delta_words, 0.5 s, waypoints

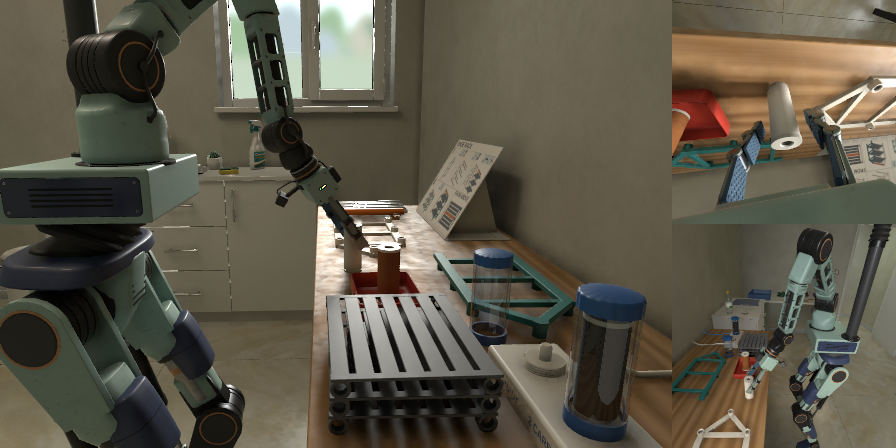R 37 272 1030, 53 82 19, -34 0 94, 70. Base. Camera 354, 0 23 97, 100 1 0

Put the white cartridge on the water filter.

R right 2 down 8 away 1 tipaway 0 B500500500
